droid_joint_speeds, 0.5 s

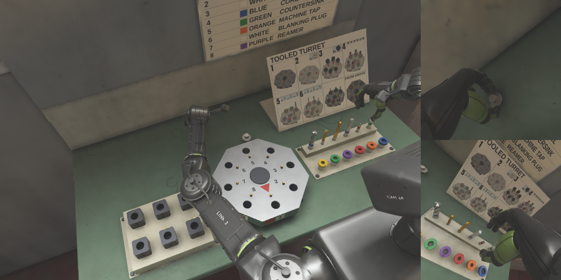R joints 80 77 -63 126 -109 80 -132, 432 -309 200, 0 0 -100, 100 0 0, 48, tips 15 15 124, 24 78 125, 6 78 125, -10 40 66, -22 39 59. L joints 75 17 -70 40 54 -53 25, 728 191 35, 0 0 -100, -100 1 0, 35, tips 15 -22 124, 24 -72 125, 6 -72 125, -10 -40 66, -21 -39 59. Torso joints 467. Base. Camera -42 339 929, 61 -15 -78, -34 -93 -10

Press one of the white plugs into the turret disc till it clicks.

[0.00, 0.00, 0.00, 0.00, 0.00, 0.00, 0.00, 0.50, 0.000, 0.000, 0.000, 0.000, 0.000, 0.000, 0.000, 0.000, 0.000, 0.000, 0.000, 0.000, 0.000, 0.000, 0.000, 0.00, -0.01, 0.00, -0.02, 0.01, 0.01, -0.02, 0.71, 0.000, -0.008, 0.000, 0.000, 0.006, 0.000, 0.000, 0.008, 0.000, 0.000, 0.000, 0.000, 0.000, 0.000, 0.000, 0.000, 0.000, 0.000, 0.000]
